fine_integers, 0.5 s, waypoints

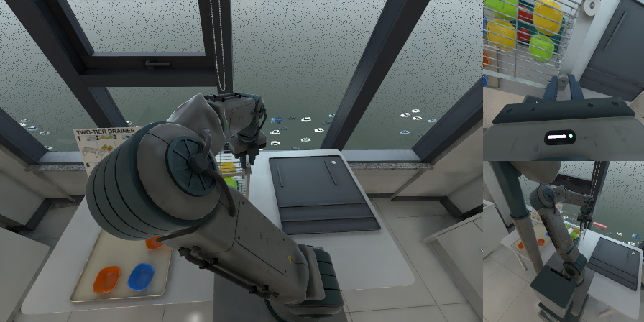R 422 99 300, 0 -2 -100, 41 -91 1, 22. Base. Camera 2 146 790, 66 -4 -75, -6 -100 0
42187,9903,30024,30567,6558,-65,2224,0,0,0

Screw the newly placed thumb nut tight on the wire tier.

42189,9814,30046,30676,6029,-74,1725,6,3,0
